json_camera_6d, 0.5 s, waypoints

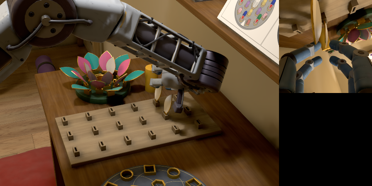R 66 -37 1178, -31 3 95, -94 -15 -31, 15, tips 18 -15 146, 18 15 146, -18 15 147, -18 -15 147. Base. Camera 678, 0 -85 -52
{"arm": {"position": [0.066, -0.037, 1.178], "rotation": [-0.136, 0.987, -0.080, -0.940, -0.154, -0.306], "gripper": 0.015, "thumb": [0.018, -0.015, 0.146], "index": [0.018, 0.015, 0.146], "middle": [-0.018, 0.015, 0.147], "ring": [-0.018, -0.015, 0.147]}, "base": [0.000, 0.000, 0.000]}

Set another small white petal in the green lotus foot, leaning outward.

{"arm": {"position": [0.064, -0.037, 1.187], "rotation": [-0.137, 0.987, -0.080, -0.940, -0.155, -0.304], "gripper": 0.014, "thumb": [0.018, -0.015, 0.146], "index": [0.018, 0.015, 0.146], "middle": [-0.018, 0.015, 0.147], "ring": [-0.018, -0.015, 0.147]}, "base": [0.000, 0.000, 0.000]}
